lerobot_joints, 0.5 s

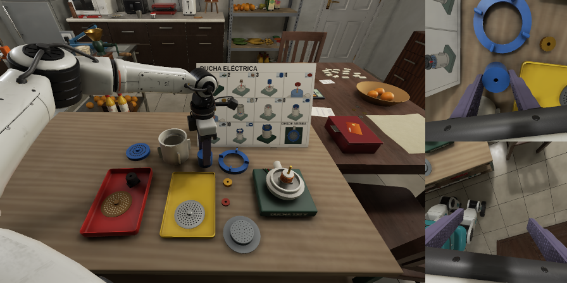R joints 7 137 24 105 -35 101 -152, 301 -322 403, 0 0 -100, 0 -100 0, 128. L joints 97 38 -113 75 -80 74 -15, 554 276 37, 0 0 -100, -75 -66 0, 50. Torso joints 371. Base. Head 27 41. Camera 145 38 508, 67 34 -66, 45 -89 0
{"right_j1.pos": 7.5, "right_j2.pos": 136.9, "right_j3.pos": 23.7, "right_j4.pos": 104.7, "right_j5.pos": -35.4, "right_j6.pos": 101.2, "right_j7.pos": -152.2, "right_grip.pos": 100, "left_j1.pos": 96.7, "left_j2.pos": 38.4, "left_j3.pos": -112.9, "left_j4.pos": 74.7, "left_j5.pos": -79.8, "left_j6.pos": 73.6, "left_j7.pos": -14.9, "left_grip.pos": 39, "t1.pos": 371.1, "forward.pos": 0.0, "left.pos": 0.0, "turn_left.pos": 0.0, "pan.pos": 26.9, "tilt.pos": 40.9}

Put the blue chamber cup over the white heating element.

{"right_j1.pos": 7.5, "right_j2.pos": 136.8, "right_j3.pos": 23.7, "right_j4.pos": 104.7, "right_j5.pos": -35.4, "right_j6.pos": 101.2, "right_j7.pos": -152.2, "right_grip.pos": 100, "left_j1.pos": 99.9, "left_j2.pos": 38.5, "left_j3.pos": -111.5, "left_j4.pos": 75.9, "left_j5.pos": -78.6, "left_j6.pos": 77.4, "left_j7.pos": -14.0, "left_grip.pos": 31, "t1.pos": 371.1, "forward.pos": -0.1, "left.pos": 0.0, "turn_left.pos": 0.0, "pan.pos": 26.9, "tilt.pos": 40.9}
